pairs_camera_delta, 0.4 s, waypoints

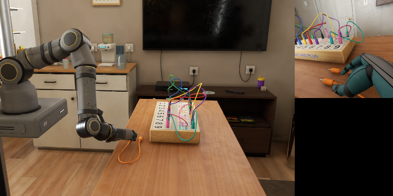R -75 157 1084, 8 35 93, 99 2 -10, 16, tips 13 20 105, 13 59 105, 6 37 62. Base. Camera 465, 0 -97 -26

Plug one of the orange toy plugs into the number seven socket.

position x=+4 y=+12 z=+35 rotation rx=+0.0 ry=+0.5 rz=+0.2 grip=+1 thumb thumb_x=+0 thumb_y=+0 thumb_z=+0 index index_x=+0 index_y=+1 index_z=+0 middle middle_x=+0 middle_y=+0 middle_z=+0 | base forward=+0 left=+0 turn_left=+0.0
